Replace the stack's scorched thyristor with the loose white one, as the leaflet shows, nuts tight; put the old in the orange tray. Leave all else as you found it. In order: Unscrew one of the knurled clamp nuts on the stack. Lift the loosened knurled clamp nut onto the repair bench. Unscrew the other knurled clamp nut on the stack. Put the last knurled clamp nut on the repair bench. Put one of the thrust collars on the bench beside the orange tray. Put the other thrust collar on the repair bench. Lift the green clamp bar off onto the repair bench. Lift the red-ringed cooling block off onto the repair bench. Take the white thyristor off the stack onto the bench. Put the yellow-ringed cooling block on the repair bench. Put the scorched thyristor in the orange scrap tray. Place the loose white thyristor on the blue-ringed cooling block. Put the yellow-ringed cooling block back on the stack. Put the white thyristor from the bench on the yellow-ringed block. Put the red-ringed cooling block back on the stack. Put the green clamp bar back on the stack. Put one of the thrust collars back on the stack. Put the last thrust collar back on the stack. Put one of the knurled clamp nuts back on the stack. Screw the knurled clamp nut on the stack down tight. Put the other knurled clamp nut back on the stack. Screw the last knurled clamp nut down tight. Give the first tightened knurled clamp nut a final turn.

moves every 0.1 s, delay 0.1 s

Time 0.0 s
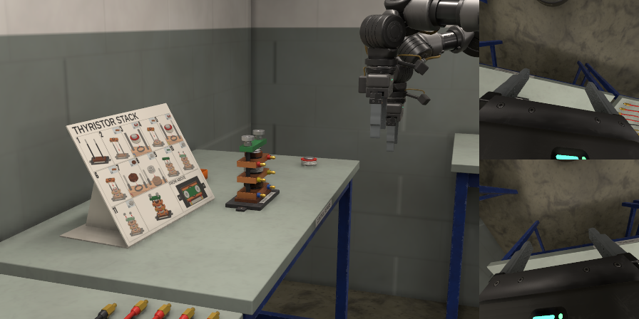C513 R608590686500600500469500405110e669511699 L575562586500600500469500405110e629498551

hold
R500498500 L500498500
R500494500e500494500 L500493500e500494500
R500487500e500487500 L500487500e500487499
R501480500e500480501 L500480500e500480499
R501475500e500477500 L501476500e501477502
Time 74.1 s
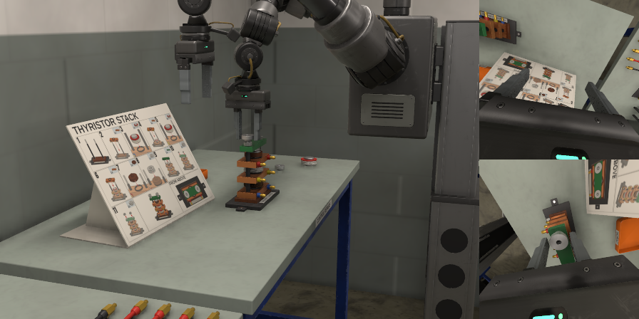C513 R504578653500600500412500548042e524479704 L475544593500600500469500405110e504461538

R500500499500560500500
R500500500500560500500
R500500500500560500500e496510504
R500500500500560500500
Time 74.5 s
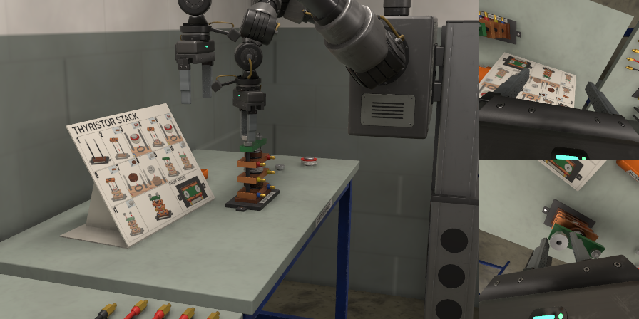C513 R504578652500600500475500597042e522484706 L475544593500600500469500405110e504461538

R500500500500560500500
R501500500500559500500e498507502
R500500500500559500500e500499499
R500500500500560500500
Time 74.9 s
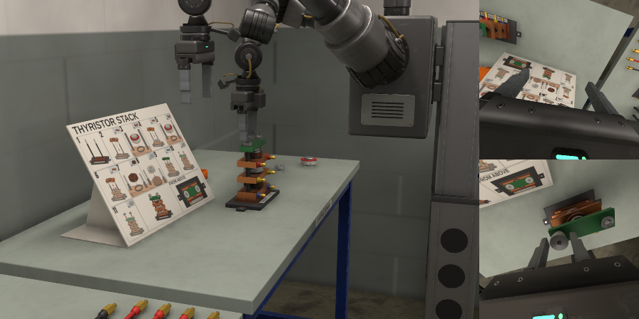C513 R504578652500600500553500585042e521488708 L475544593500600500469500405110e504461538

R500500500500560500500e500499499
R501500500500559500500e501498499
R500499501500559500500
R501500500500559500500e500500501
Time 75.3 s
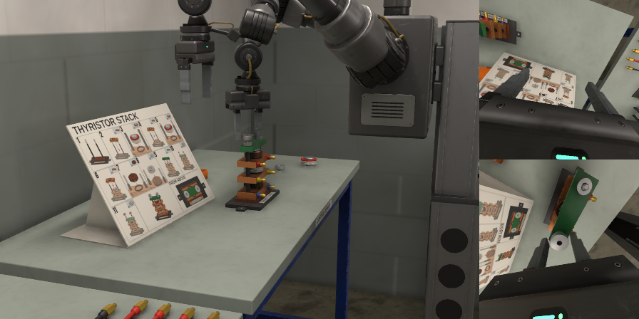C513 R503578653500600500598500520042e521487707 L475544593500600500469500405110e504461538

R500501500500559500500e501497500
R500500500500560500500
R501499500499560500500e500501501
R501500500499560500500e500500501
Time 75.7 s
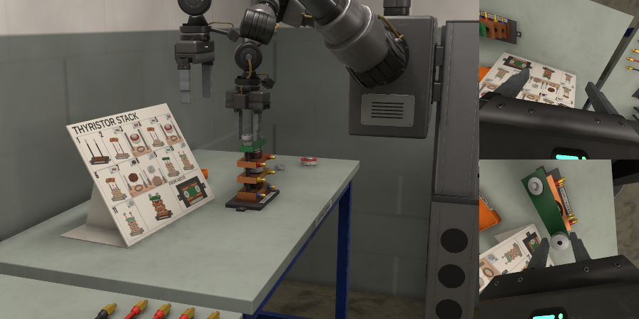C513 R504578653500600500582501443042e521487707 L475544593500600500469500405110e504461538

R500500501500556500500
R500500500500538500500
hold
R500500500500503500500
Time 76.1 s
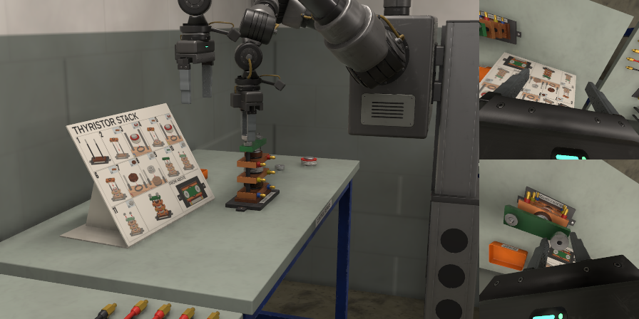C513 R504578653500600500525500403042e521489708 L475544593500600500469500405110e504461538

R500500500500500500485
hold
hold
hold
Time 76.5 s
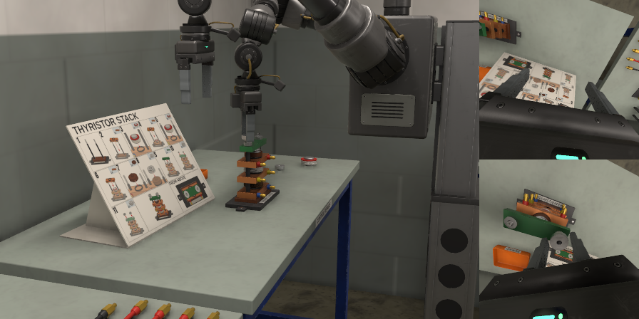C513 R504578652500600500522500403039e520489708 L475544593500600500469500405110e504461538

hold
hold
R500500501500496500500
R500500501500477500500
R500500501500456500500e504489497
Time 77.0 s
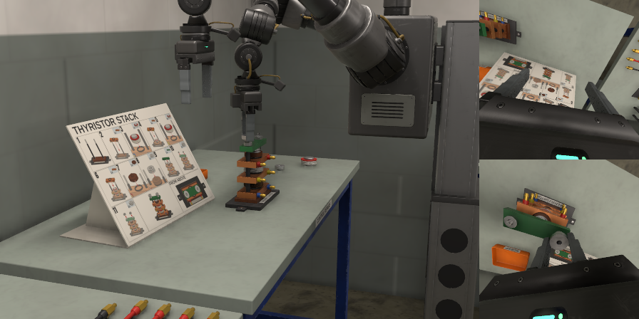C513 R504578652500600500526500404033e520489708 L475544592500600500469500405110e504461538

R500500501500444500500
R500500501500440500500
R500500501500440500500
R500500501501441500500e505487493
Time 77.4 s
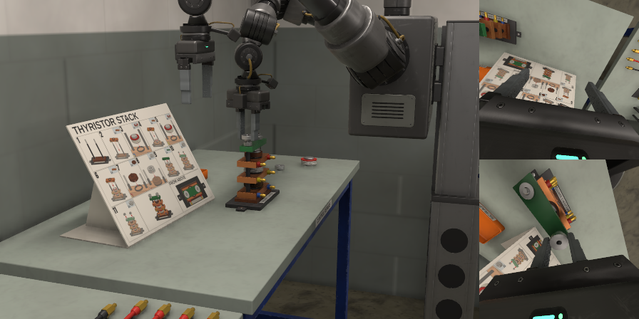C513 R504578652500600500590500456033e522484707 L475544592500600500469500405110e504461538

R500500501501441500500
R500500501500441500500
R500500501500441500500e505487494
R500500501500441500500
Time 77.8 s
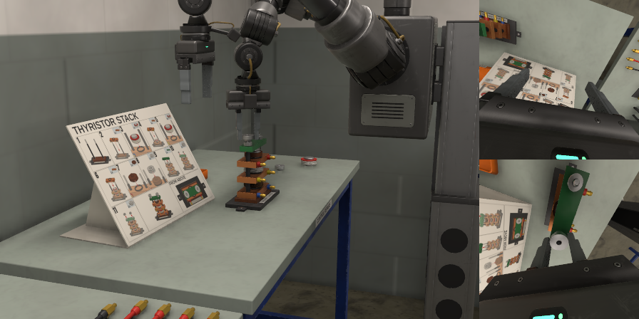C513 R504578652500600500597500525033e524481705 L475544592500600500469500405110e504461538

R500500501501440500500
R500500501501439500500
R500500501500440500500e507487491
R500500501500441500500
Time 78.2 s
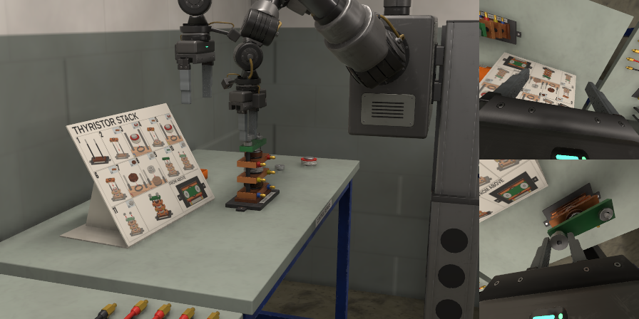C513 R504578652500600500548500587033e526476702 L475544592500600500469500405110e504461538

R500500501500440500500
R500500501500441500500
R500500500500440501500
R500500500500441501500e503495496
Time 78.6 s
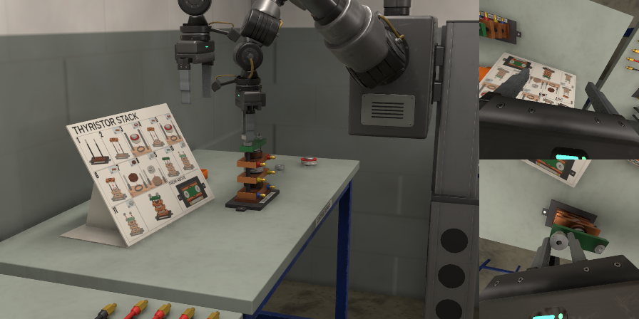C513 R504578652500600500470500595033e528472699 L475544592500600500469500405110e504461538

R500500500500440500500
R500500500500440500500e500501500
R500500500500441500500
R500500500500441500500e499501501
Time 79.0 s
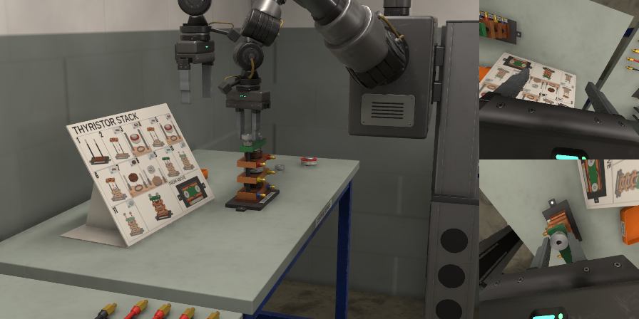C513 R504578653500600500410500544033e529470697 L475544592500600500469500405110e504461538

R500500500500440500500e500500500
R500500500500440500500
R500500500500440500500e500500500
R500500500500441500500e499501501
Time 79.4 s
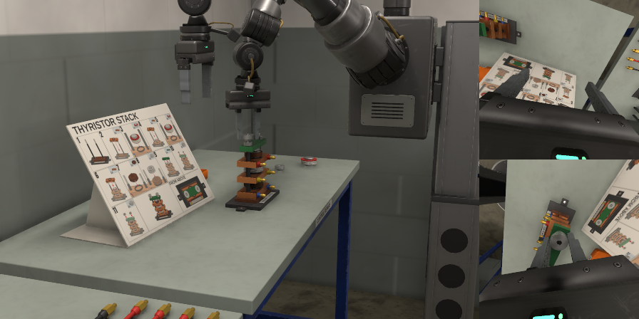C513 R504578653500600500406500465033e529470697 L475544593500600500469500405110e504461538

R500500500500440500500e498503503
R500500500500440500500
R500500500500441500500
R500500500500445500510
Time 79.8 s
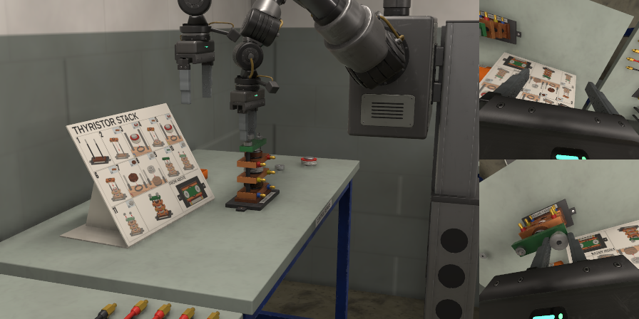C513 R504578652500600500461500408033e529470697 L475544593500600500469500405110e504461538

R500500500500463500508
R500500500500484500500
hold
hold
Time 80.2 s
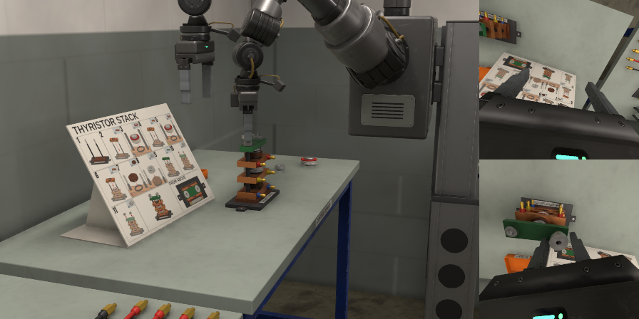C513 R504578652500600500503500400041e531468695 L475544592500600500469500405110e504461538

hold
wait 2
R500499501500522500500
R501499501500544500500
R501500500500558500500
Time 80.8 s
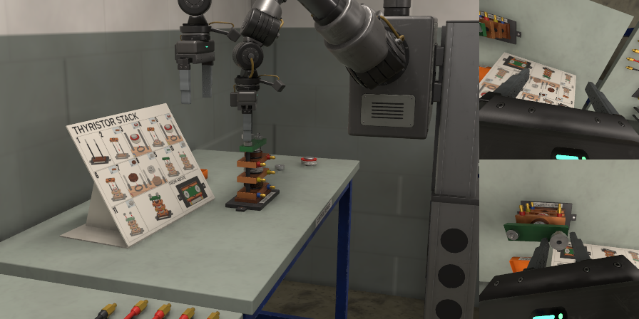C513 R504578653500600500485500401041e530468695 L475544592500600500469500405110e504461538

R500500500500559500500
R500500500500560500500
R500500500500559500500
R501501500500559500500e495509507
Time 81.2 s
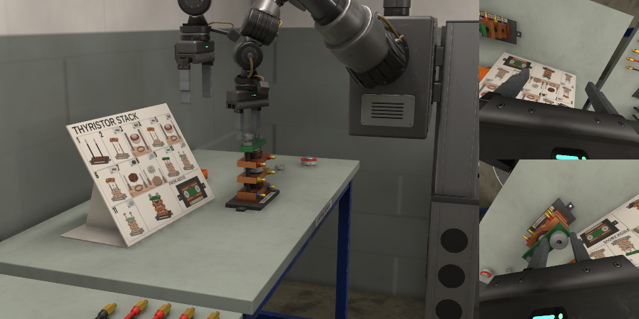C513 R504578653500600500419500442041e528472700 L475544593500600500469500405110e504461538

R500500500500559500500
R500499500500559500500
R500500500500559500500
R500500500500559500500
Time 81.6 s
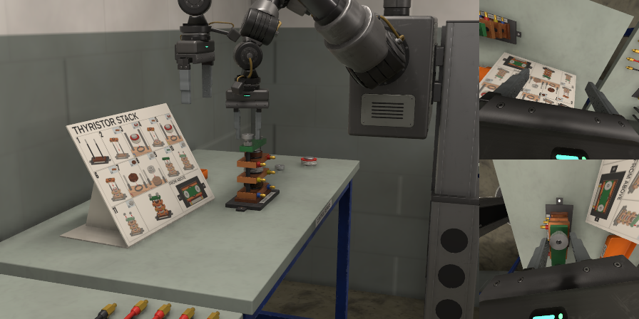C513 R504578652500600500402500518041e526476703 L475544592500600500469500405110e504461538

R500500500500556500500
R500500500500537500500
R500500500500516500500
hold
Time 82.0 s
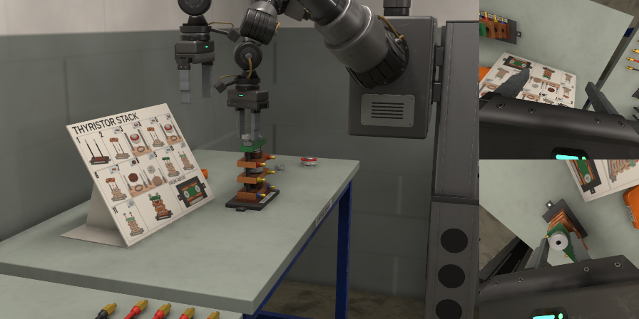C513 R504578653500600500431500572041e523481705 L475544593500600500469500405110e504461538

R501500500500500500483
hold
R500500500
hold
